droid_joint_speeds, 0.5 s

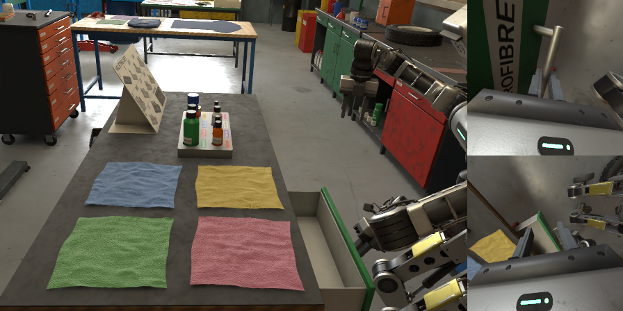R joints 111 41 -83 106 -69 105 -21, 390 -151 1033, 0 0 -100, -100 1 0, 48. L joints 67 26 -120 123 23 -92 40, 333 110 679, 52 15 -84, -81 -25 -54, 13. Torso joints 320. Base. Camera 507 1094 1474, 19 -87 -46, -97 -24 6

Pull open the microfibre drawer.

[0.00, 0.00, 0.00, 0.00, 0.00, 0.00, 0.00, 0.56, 0.00, -0.04, -0.04, 0.02, 0.00, -0.03, 0.06, 1.00, 0.001, 0.000, 0.000, 0.000]
